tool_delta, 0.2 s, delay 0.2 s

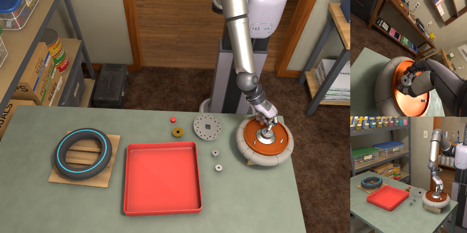R 324 864 598, 1 100 0, 85 -1 -52, 28, tips 13 19 104, 20 59 105, 5 59 105, -9 35 51. Base. Camera 984, 0 81 58, 100 0 0

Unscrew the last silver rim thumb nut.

R500498501501500595499t500501500i500500500m500499500r500500500 B500500500
